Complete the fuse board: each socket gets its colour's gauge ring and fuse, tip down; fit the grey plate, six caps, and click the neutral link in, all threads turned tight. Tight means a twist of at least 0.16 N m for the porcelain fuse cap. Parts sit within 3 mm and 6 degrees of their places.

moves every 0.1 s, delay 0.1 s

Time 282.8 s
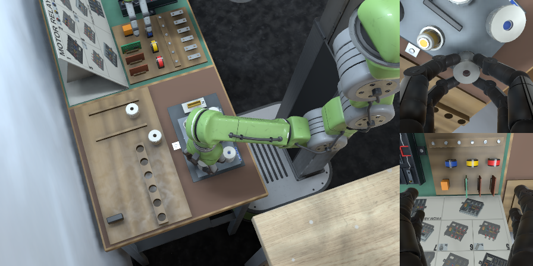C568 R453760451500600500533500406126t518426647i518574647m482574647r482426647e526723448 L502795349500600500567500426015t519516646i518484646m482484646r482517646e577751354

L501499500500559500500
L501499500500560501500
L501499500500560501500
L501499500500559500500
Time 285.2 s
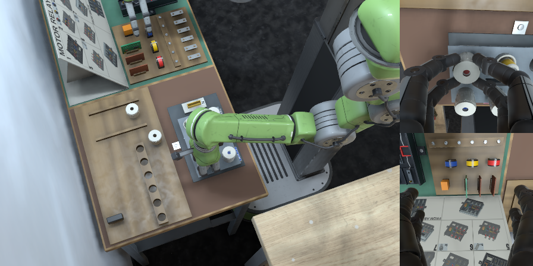C568 R453760451500600500533500406126t518426647i518574647m482574647r482426647e526723448 L502796349500600500473500596014t520515645i518484646m482485645r482516645e579742354

L501498501500518500500i502518493m502515494r502484494
L501499501500517500500t498491496i502517493m502514494r502484494
L501499501500513500500i502517493m502513494r502485494
L501498501500509500500t497493497i502515494m502511495r502485495
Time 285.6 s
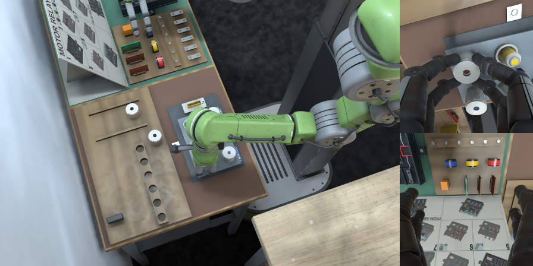C568 R453760451500600500533500406126t518426647i518574647m482574647r482426647e526723448 L503796349500600500497500600014t520514645i518484646m482487645r482516646e579741354

L500498501500508500500t497494498i502514495m502509496r502486495
L501500500500498500500i502515495m502509496r502486495
Li502515494m502509496r502486495
Li503516493m503509496r503486495
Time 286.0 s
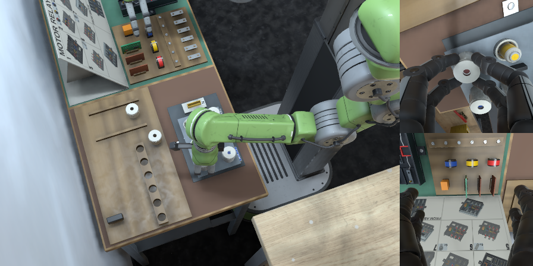C568 R453760451500600500533500406126t518426647i518574647m482574647r482426647e526723448 L503796349500600500498500600014t521514645i518484646m482487645r482516646e579741354

Li503515494m503509496r503487495
Li503514494m503509496r503487495
Lt499497499i501507498m501505498r501493498
Lt500499500i500500501m500500501r500499500
Lt500501500i500499500m500499500r500501500
Lt499502500i500499500m500498500r500502500
Lt499503500i500498500m500498500r500502500
Lt499503500i500498500m500497500r500503500
Lt499508500i500494500m500492500r500507500
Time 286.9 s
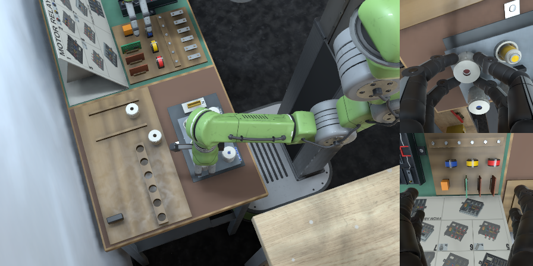C568 R453760451500600500533500406126t518426647i518574647m482574647r482426647e526723448 L503796349500600500498500600020t521517646i518481646m482484646r482519646e579741354

Lt498509501i500494500m500490501
Li500496500r500504500
Lt499502501m500497501
hold
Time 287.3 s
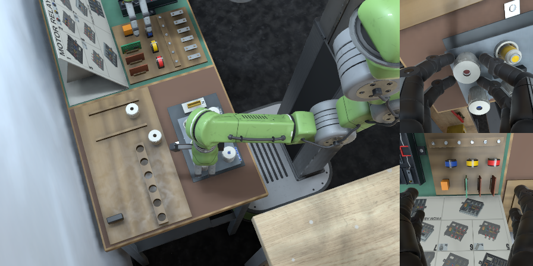C568 R453760451500600500533500406126t518426647i518574647m482574647r482426647e526723448 L503796349500600500499500600034t519526647i518476646m482475646r482525646e579741354

Lt500499500
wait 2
L501491500500497500500
L499482501500492500500
L491479505500477500500
